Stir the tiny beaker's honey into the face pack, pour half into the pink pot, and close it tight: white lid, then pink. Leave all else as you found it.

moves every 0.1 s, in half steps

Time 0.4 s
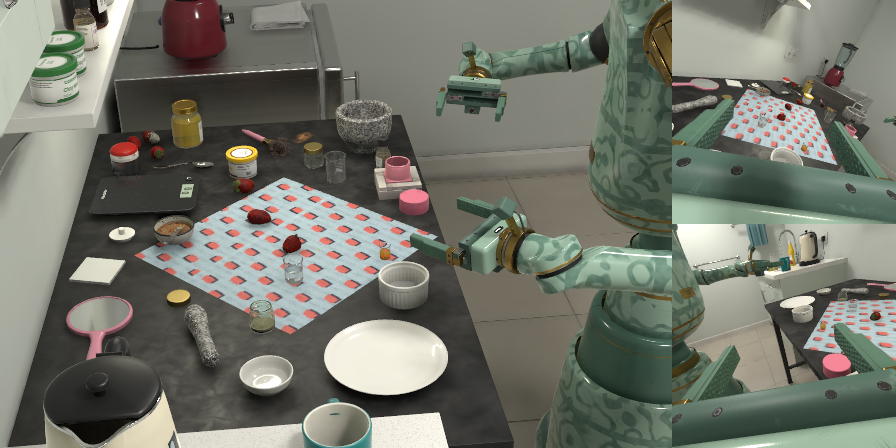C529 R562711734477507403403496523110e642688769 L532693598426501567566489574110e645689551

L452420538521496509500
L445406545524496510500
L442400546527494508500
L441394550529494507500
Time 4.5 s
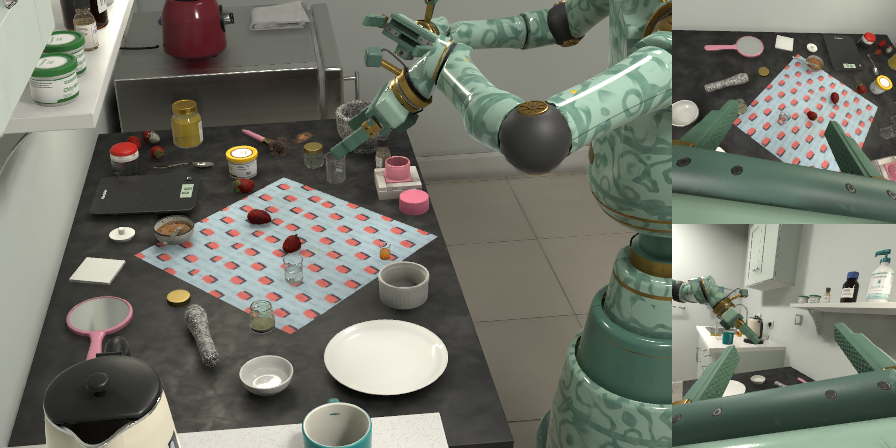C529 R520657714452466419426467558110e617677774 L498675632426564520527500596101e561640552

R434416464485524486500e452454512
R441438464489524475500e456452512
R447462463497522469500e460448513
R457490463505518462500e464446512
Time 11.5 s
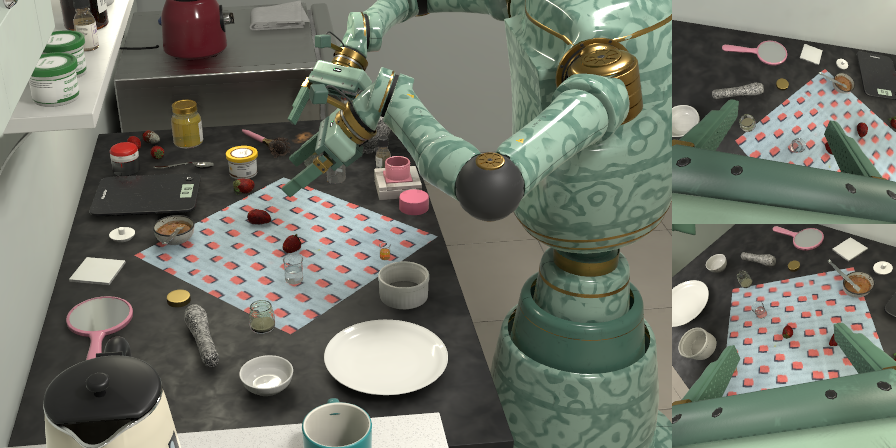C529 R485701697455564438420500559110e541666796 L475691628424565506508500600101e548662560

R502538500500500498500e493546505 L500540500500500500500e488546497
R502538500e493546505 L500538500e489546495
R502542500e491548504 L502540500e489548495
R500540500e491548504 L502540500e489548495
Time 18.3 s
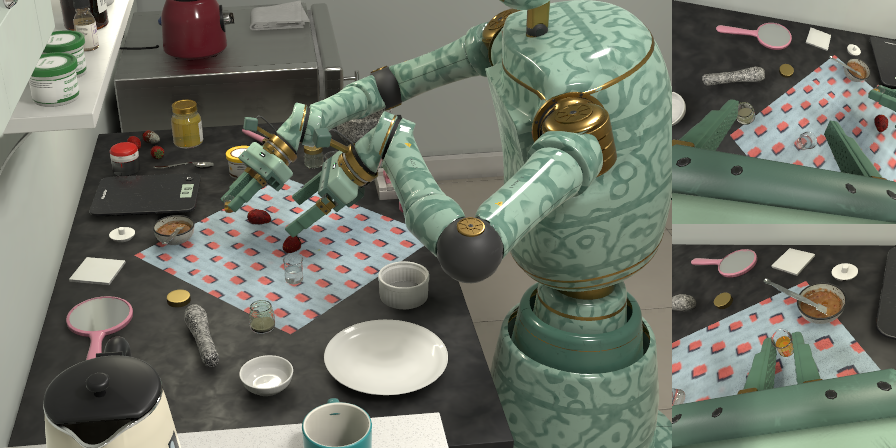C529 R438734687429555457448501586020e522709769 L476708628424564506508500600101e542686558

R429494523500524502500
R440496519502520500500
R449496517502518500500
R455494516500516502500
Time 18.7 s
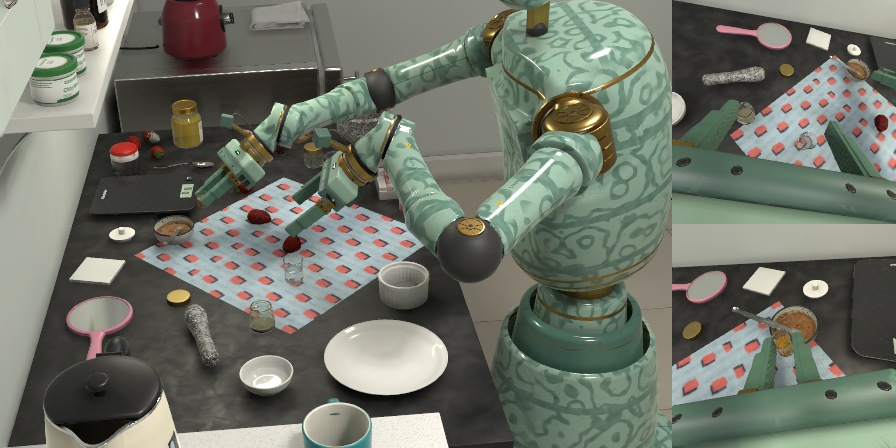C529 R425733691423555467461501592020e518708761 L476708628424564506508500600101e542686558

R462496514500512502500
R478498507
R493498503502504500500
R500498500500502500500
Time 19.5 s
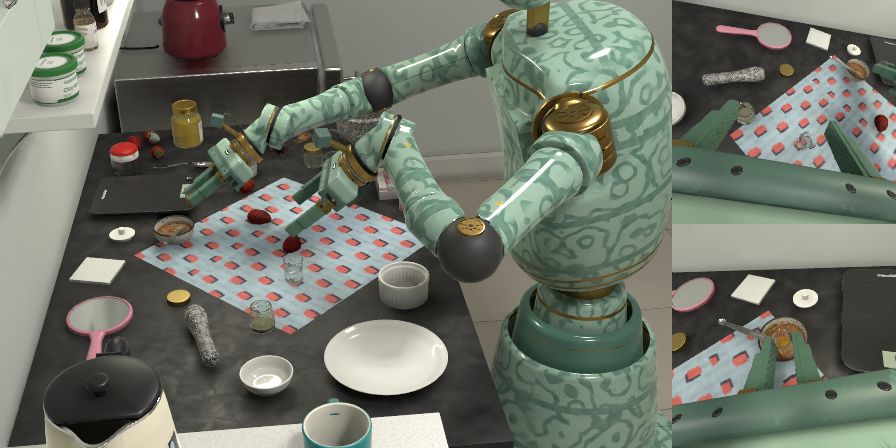C529 R420733693421554471462494592020e516706758 L476708628424564506508500600101e542686558

R484506500531478515500
R477504501533476516500
R474502498535476516500
R469502499535476518500
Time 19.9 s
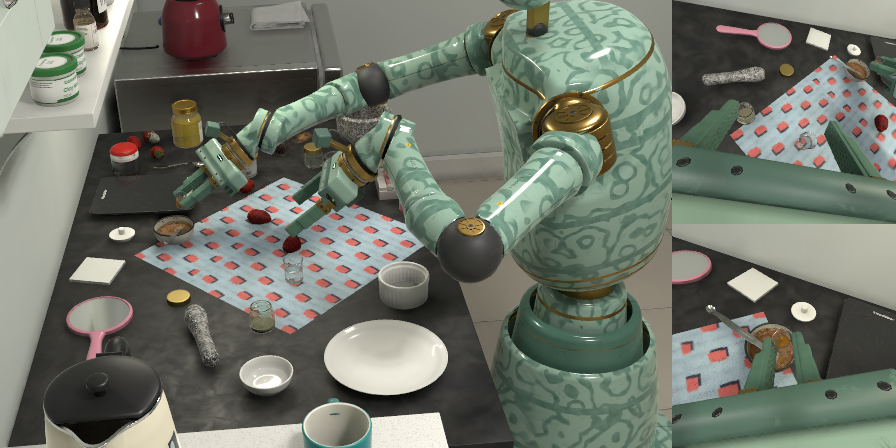C529 R415734692420552471449466579020e514702756 L476708628424564506508500600101e542686558

R468504497534476520500
R468502497532476522500e485472478
R470498497534478522500e484462480
R474498496534480522500e484462480
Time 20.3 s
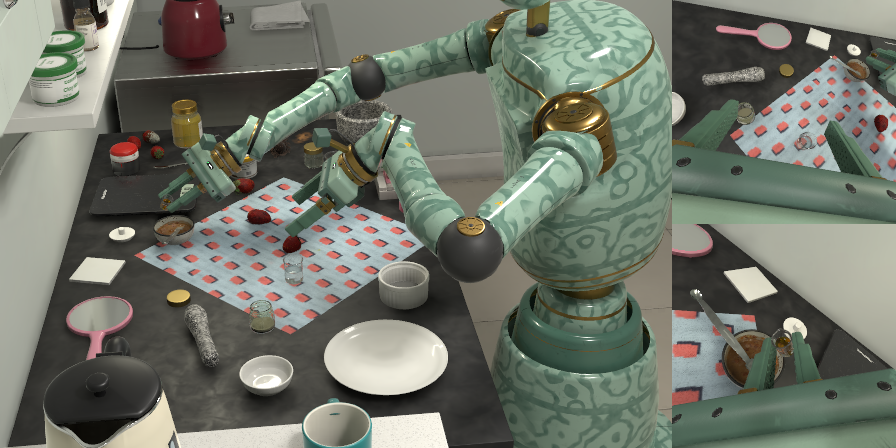C529 R408735692417547470445440558020e511696752 L476708628424564506508500600101e542686558

R482500496534480522500e488470483
R488500497533480524500e492476488
R494498499533482524500e496484491
R498500500533482524500e497490495
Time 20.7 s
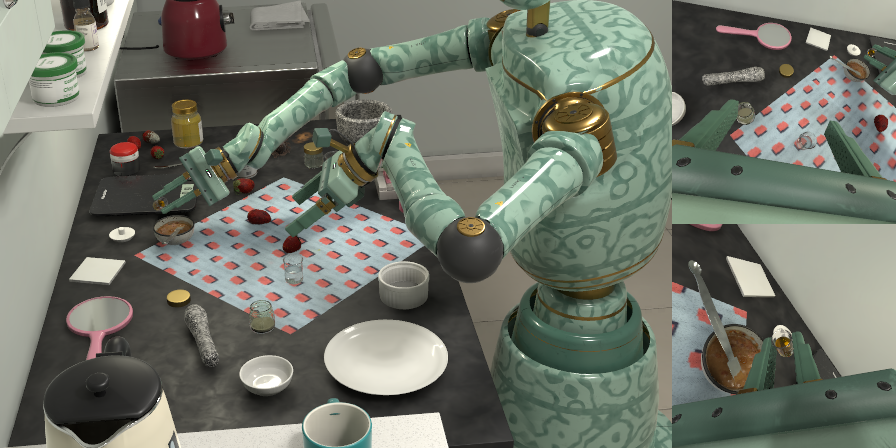C529 R406736691414540469451419533020e509691749 L476708628424564506508500600101e542686558

R500500498533484524500e498496498
R500500498533484526500e498500498
R501498496533484528500
R503496497533486528500
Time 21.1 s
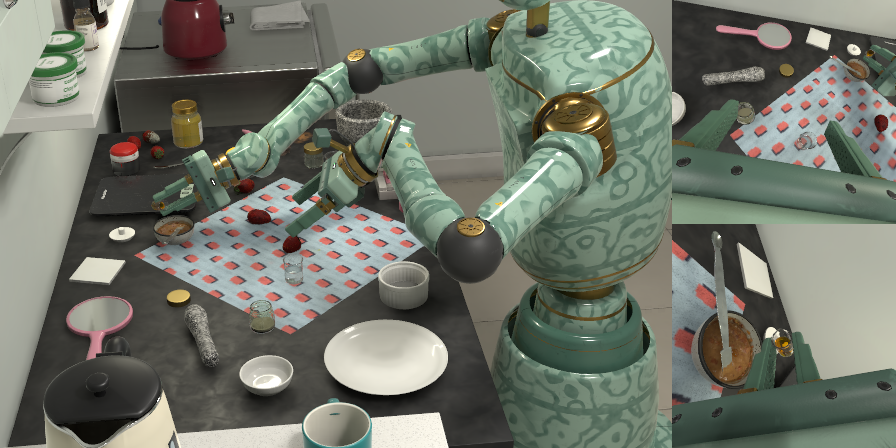C529 R406736690411531467466406506020e509691748 L476708628424564506508500600101e542686558

R503492497535488528500
R503488497535488528500
R503488497533490528500
R505488497532492530500
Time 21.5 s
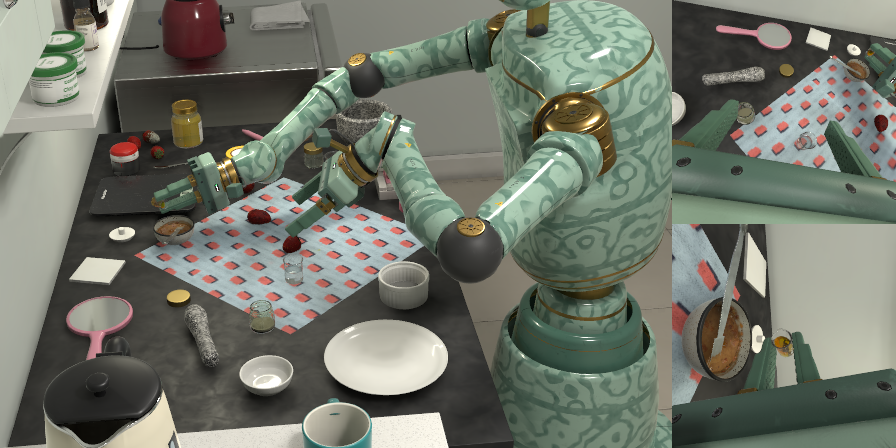C529 R406734690408520467486403479020e509694748 L476708628424564506508500600101e542686558

R505490495532492530500
R505490495534492530500
R505488497532494530500
R505484497532496532500
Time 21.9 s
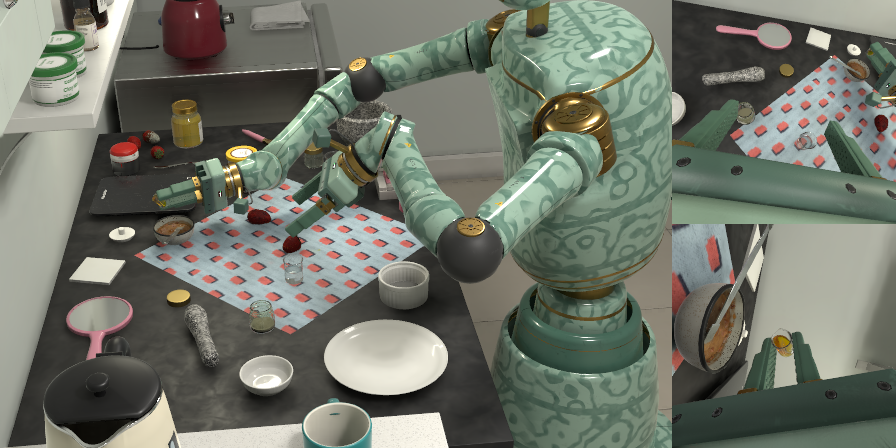C529 R407732689406508465509411456020e510696748 L476708628424564506508500600101e542686558

R507478497532498532500
R507474497532500532500
R507468497532502532500
R505464497532502532500
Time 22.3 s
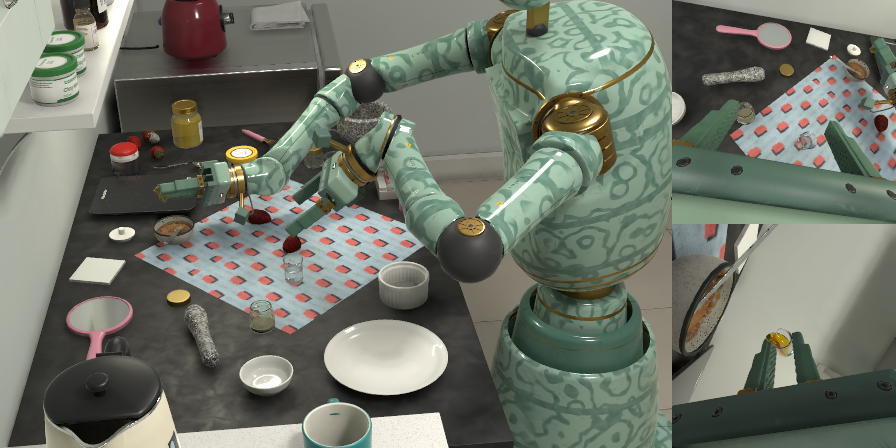C529 R408726688406494466528428436020e510696747 L476708628424564506508500600101e542686558

R505462497530504531500
R507464497528504529500
R507470497525504526500
R504472499521504523500
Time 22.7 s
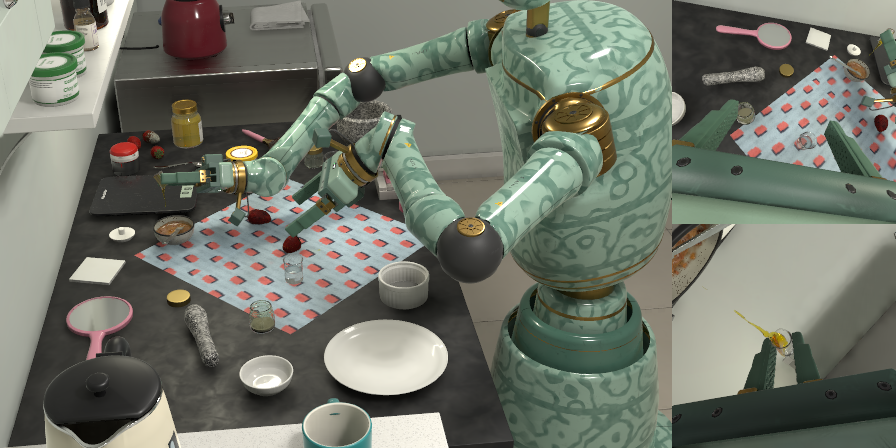C529 R409719688408482466538450422020e510695747 L476708628424564506508500600101e542686558

R505476497518504521500
R505480497514504518500
R504488499
hold
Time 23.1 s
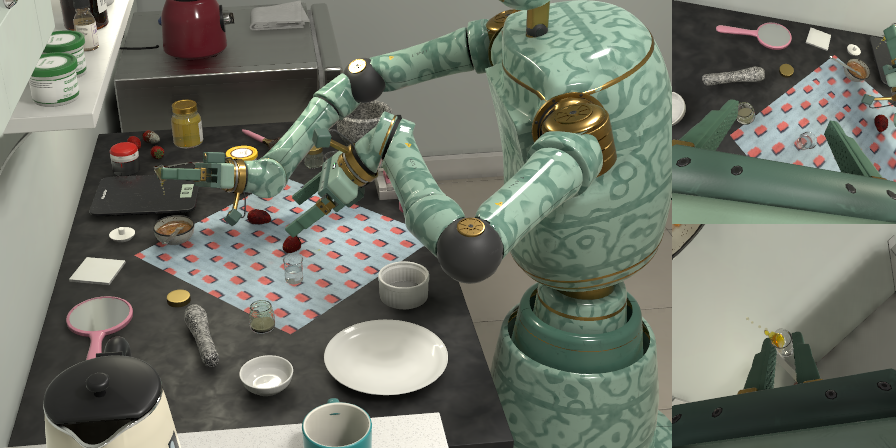C529 R409716687409476466541460418020e509695746 L476708628424564506508500600101e542686558

hold
hold
hold
hold
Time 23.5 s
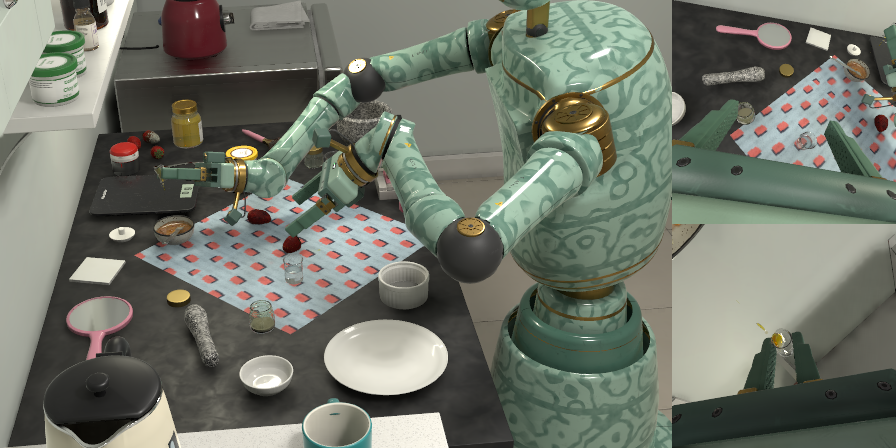C529 R409716688409476466541460418020e509695746 L476708628424564506508500600101e542686558

hold
hold
hold
hold
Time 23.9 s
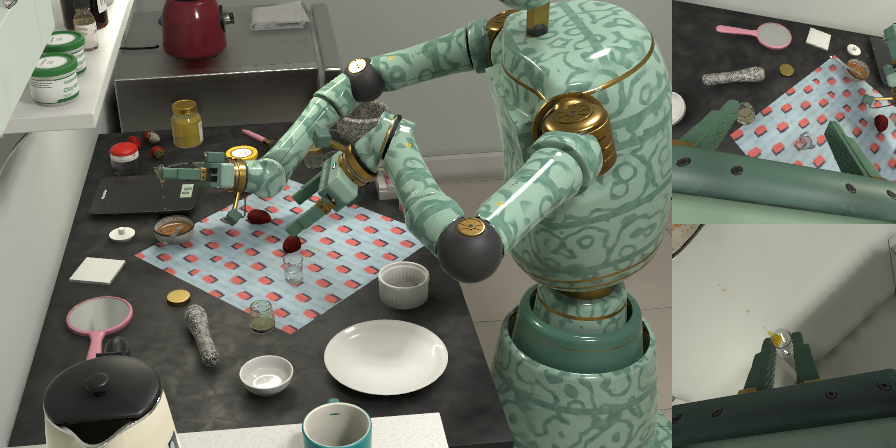C529 R409716688409476466541460418020e509695746 L476708628424564506508500600101e542686558

hold
hold
hold
hold
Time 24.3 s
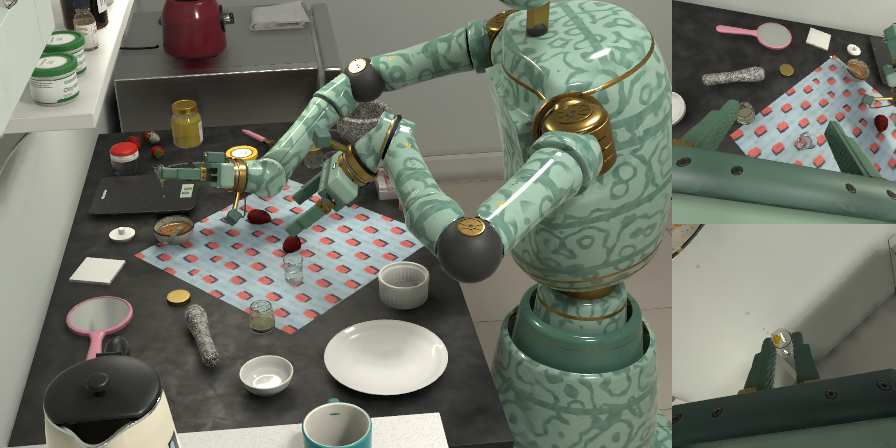C529 R409716688409476466541460418020e509695746 L476708628424564506508500600101e542686558

hold
hold
hold
hold
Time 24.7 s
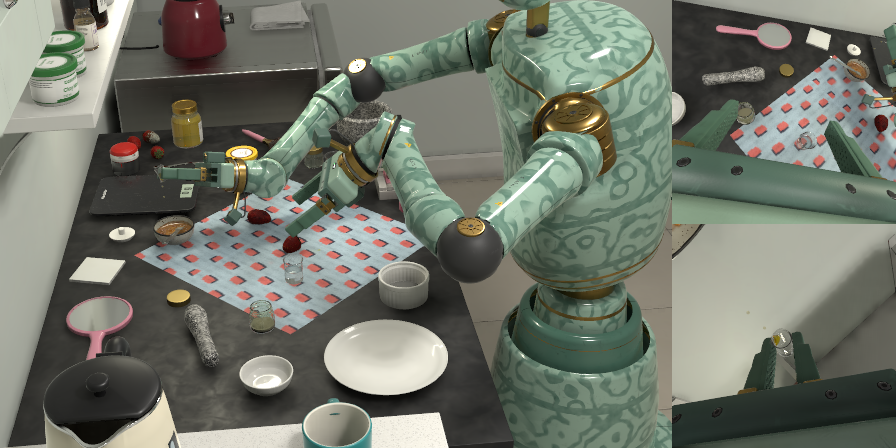C529 R409716688409476466541460418020e509695746 L476708628424564506508500600101e542686558

hold
hold
hold
hold
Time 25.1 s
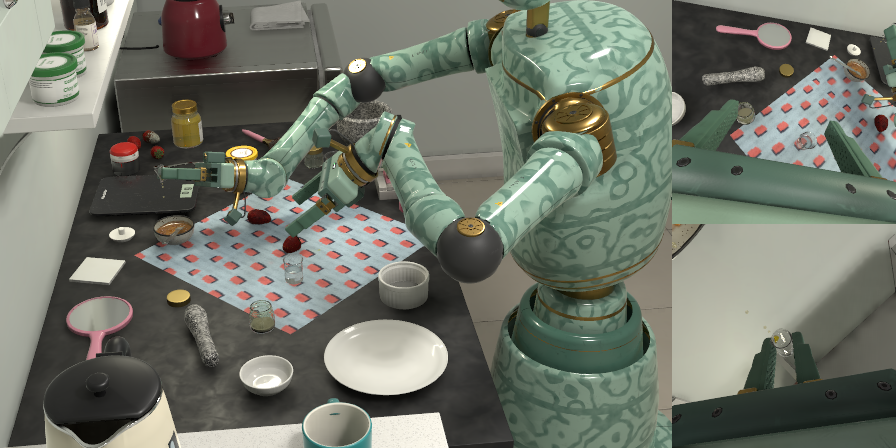C529 R409716688409476466541460418020e509695746 L476708628424564506508500600101e542686558

hold
hold
hold
hold
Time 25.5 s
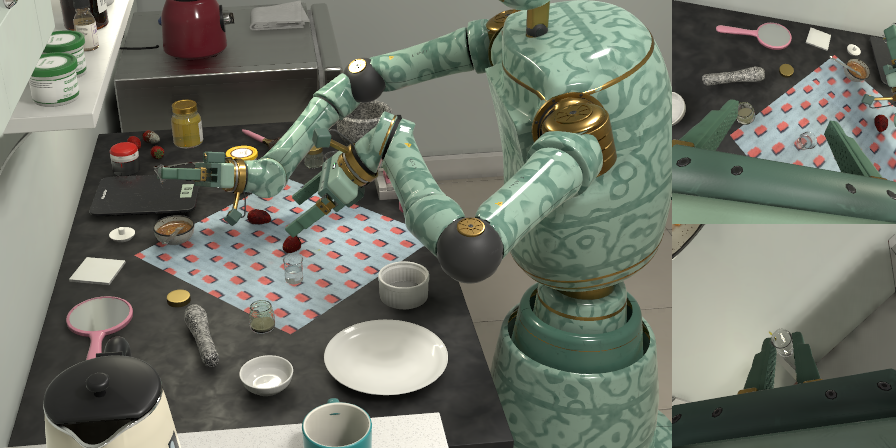C529 R409716688409476466541460418020e509695746 L476708628424564506508500600101e542686558

hold
hold
hold
hold
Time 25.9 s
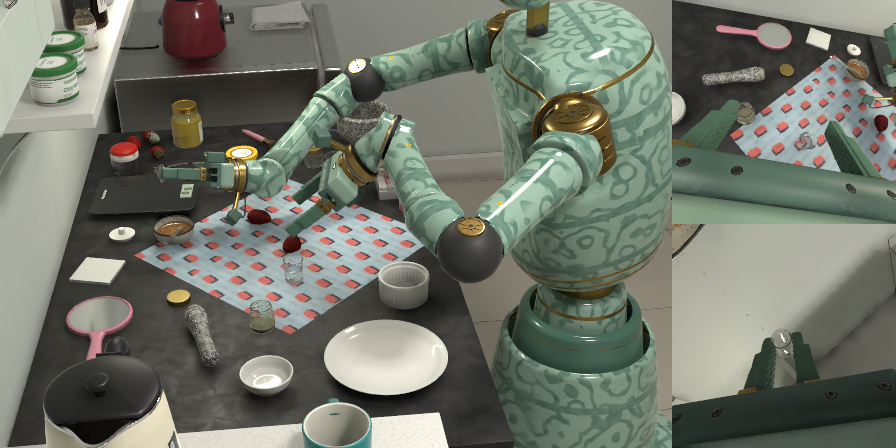C529 R409716688409476466541460418020e509695746 L476708628424564506508500600101e542686558

hold
hold
hold
hold
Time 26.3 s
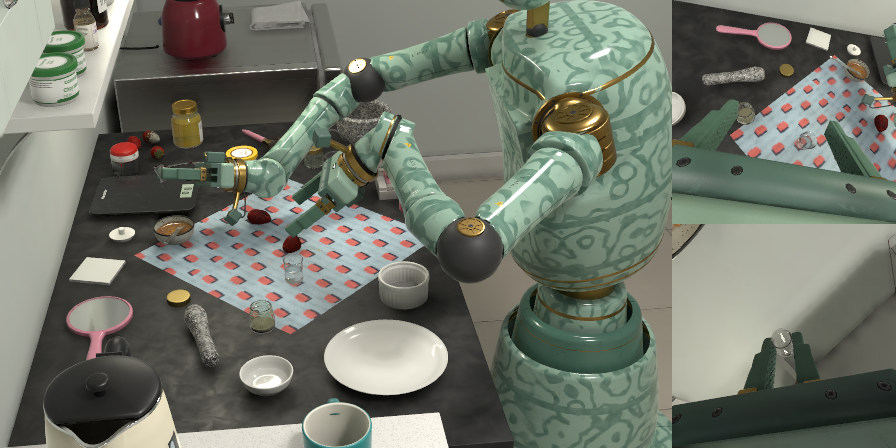C529 R409716688409476466541460418020e509695746 L476708628424564506508500600101e542686558

hold
hold
hold
R498512502490498490500
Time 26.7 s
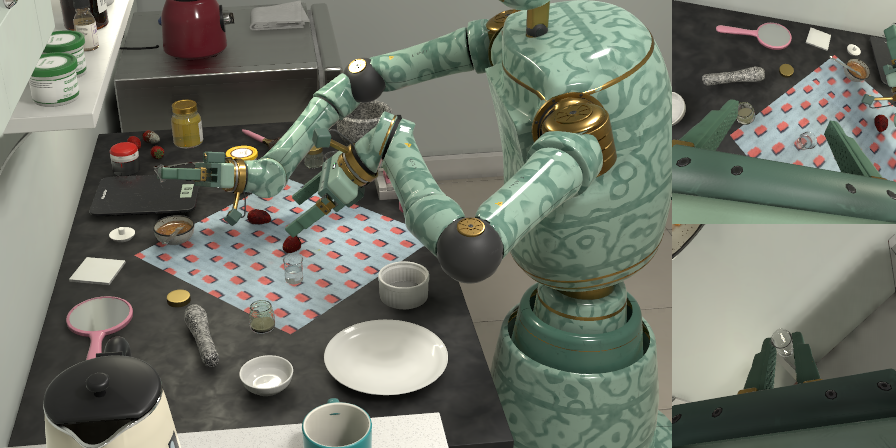C529 R409717688409476466541459418020e509695746 L476708628424564506508500600101e542686558

R495526503477494474500
R495540503465492463500
R493548505459494456500
R493550505455496453500
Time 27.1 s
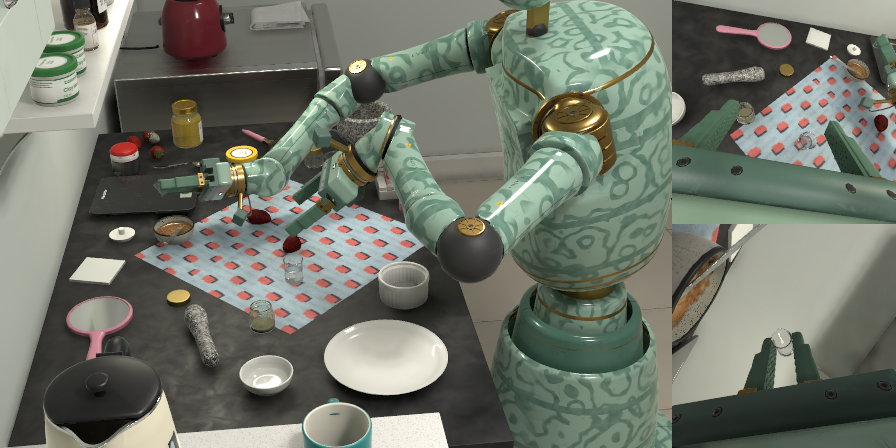C529 R408726688406493466528429435020e510696747 L476708628424564506508500600101e542686558

R492546506452498452500
R494536507452502452500
R494526507452504452500
R497514505451508456500
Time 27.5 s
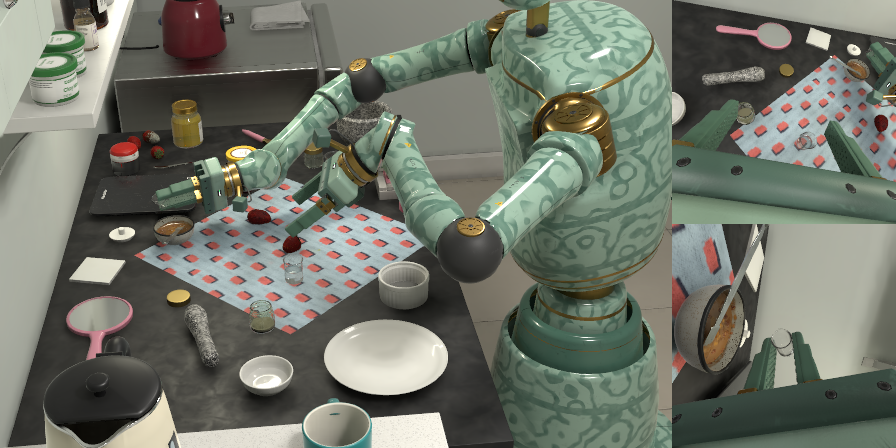C529 R406733690407514466499406466020e510697748 L476708628424564506508500600101e542686558

R497512505451510456500
R497512505451512456500
R497512505450516458500
R499508504452520460500
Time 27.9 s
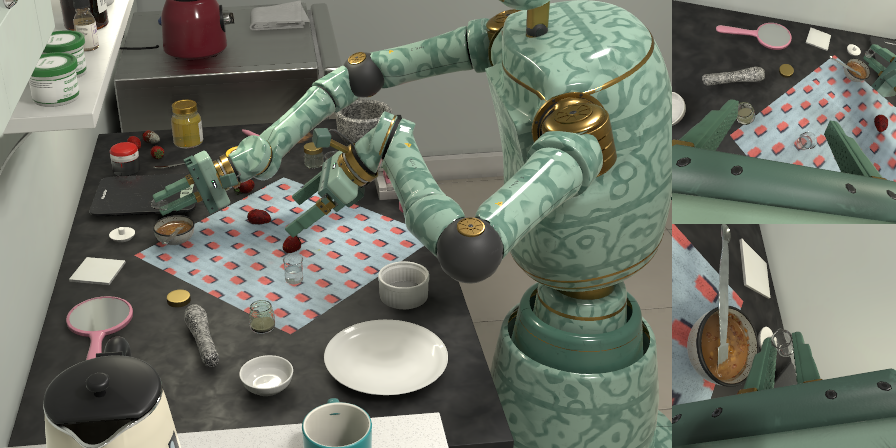C529 R405736690410530467467406504020e509694748 L476708628424564506508500600101e542686558

R501500504453520463500
R507494504464516471500
R511492505473514482500
R516490504473516482500
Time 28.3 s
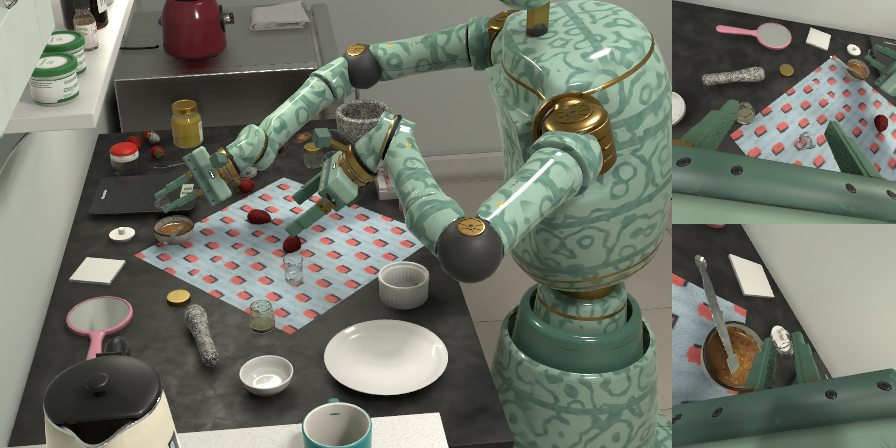C529 R407735691413539469452418532020e508689749 L476708628424564506508500600101e542686558

R519488504468520478500
R523486505462522477500
R525486506462522477500
R528488502463522475500e503486523
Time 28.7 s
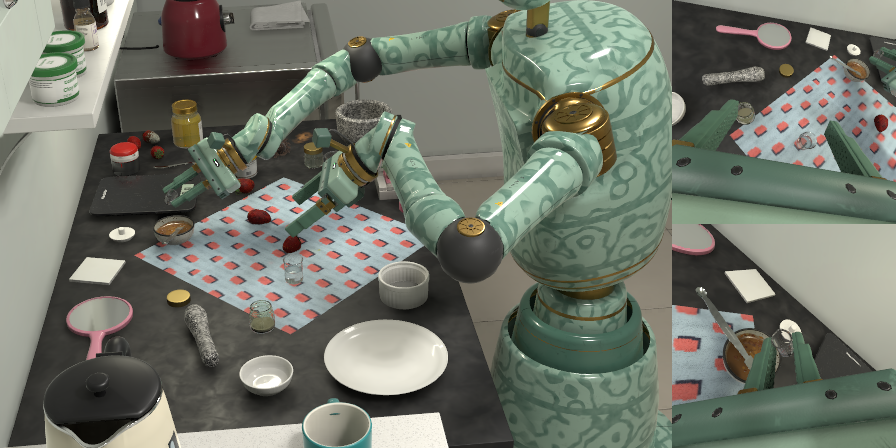C529 R412732692416546471447440560020e509687755 L476708628424564506508500600101e542686558

R535488500461520473500
R553490494461514473500
R573492488463508473500
R591502478474496478500 L502498500
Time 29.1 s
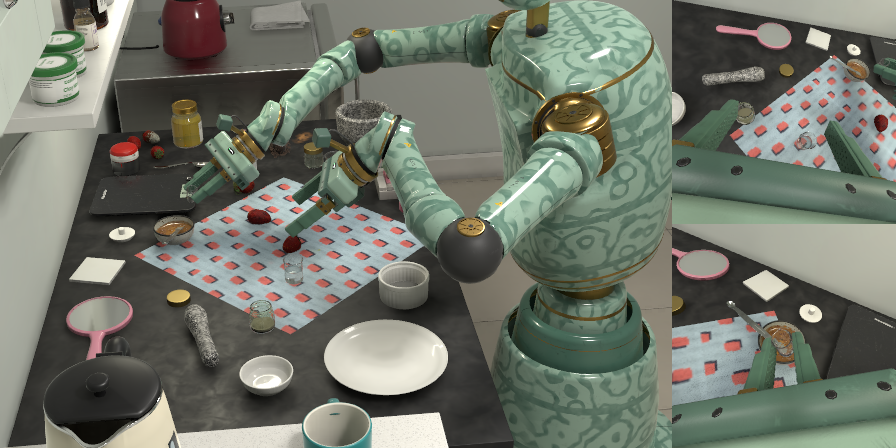C529 R424730690423553465444470577020e511686763 L476708628424564506508500600101e542686558

R605510471485482484500
R612512466491474488500
R615514465494472490500
R615514465494472490500
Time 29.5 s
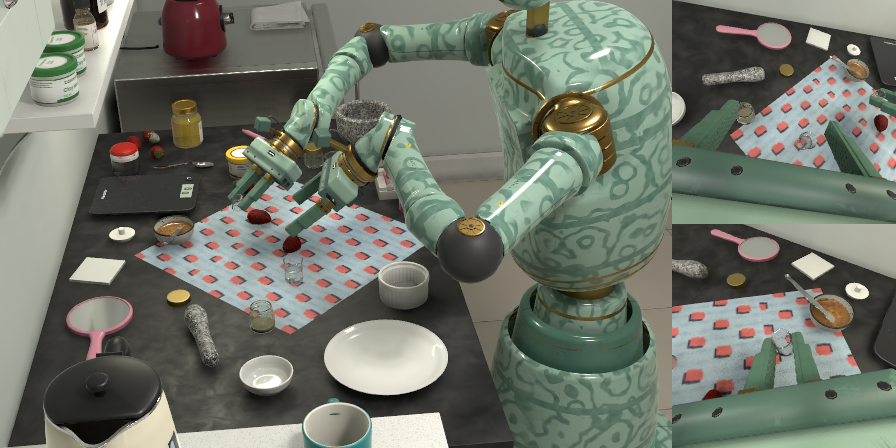C529 R448733683435556449430480568020e515686773 L476708628424564506508500600101e542686558

R615514465494472490500
R615514465495470493500
R615514465495470493500
R615514465494472490500
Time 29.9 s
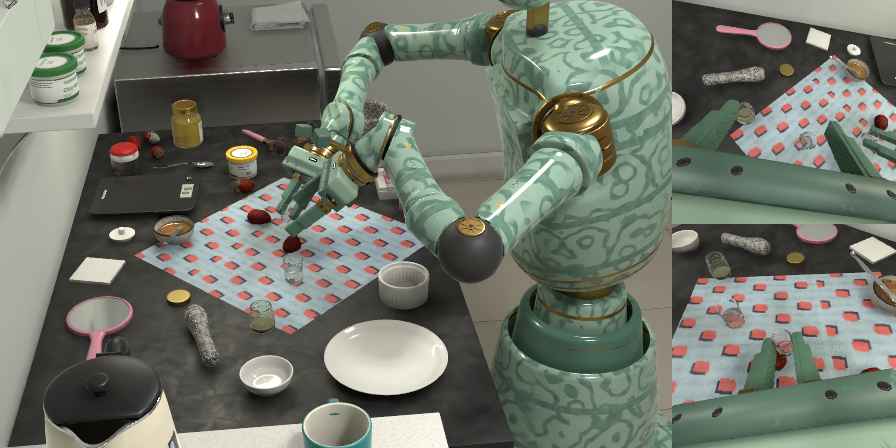C529 R472735676450557435417487554020e519688779 L476708628424564506508500600101e542686558

R614514467494472490500
R612514468494472492500
R608512469495472493500
R601510470495474493500
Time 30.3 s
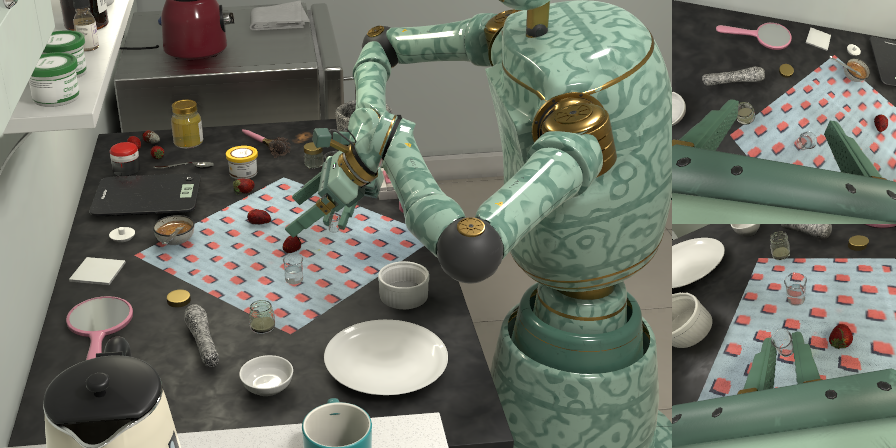C529 R494738669466557425407494537020e521691781 L476708628424564506508500600101e542686558

R593510472495476495500
R583512476495480495500
R572514480495482495500
R559522485497486495500e507528495
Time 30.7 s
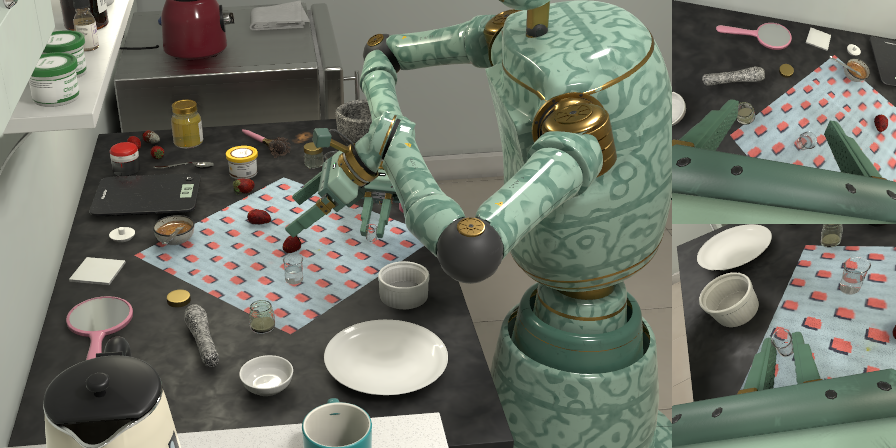C529 R511741664479555419403499524020e521695779 L476708628424564506508500600101e542686558

R543530489498490498500
R524534495498494498500
R509534498
R502528500
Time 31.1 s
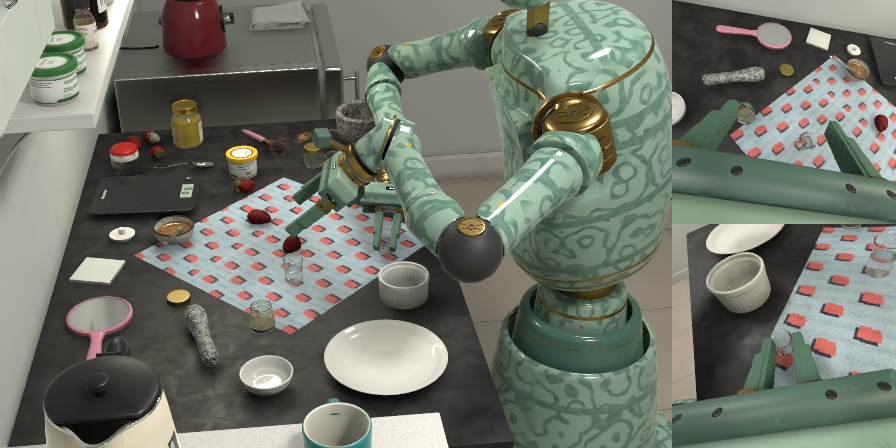C529 R515748663483555418402501520020e523701778 L476708628424564506508500600101e542686558

R502520500
R502510500
hold
hold
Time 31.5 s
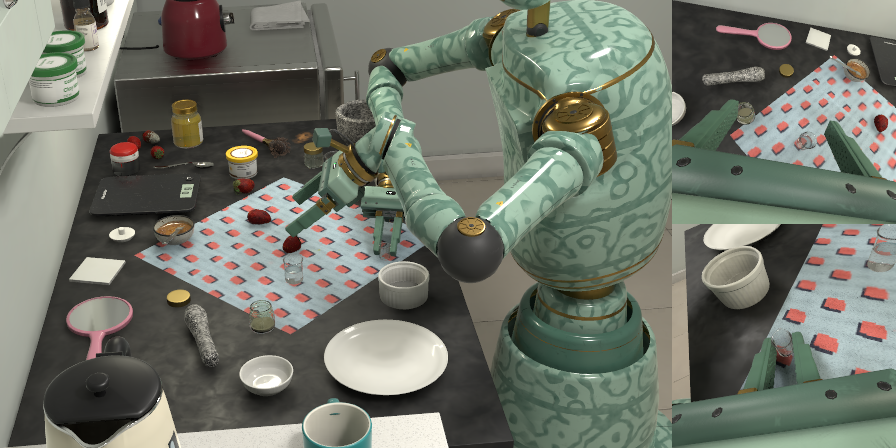C529 R515750663483555418402501521020e524702778 L476708628424564506508500600101e542686558

R500502500502500500500
hold
R500500500500500500500
hold
